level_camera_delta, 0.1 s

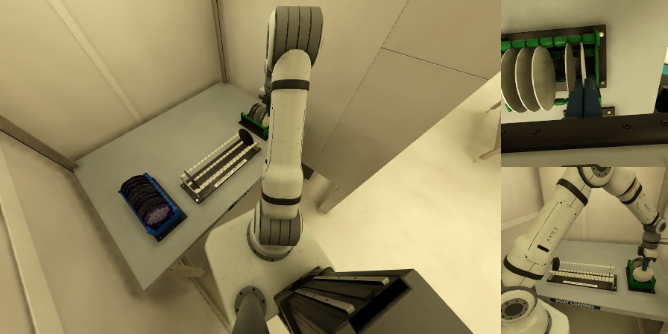R 94 560 688, 0 100 0, 74 0 -68, 0. Camera 682, 0 84 55, 100 0 0

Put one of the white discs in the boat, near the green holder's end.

R500462500500499500500
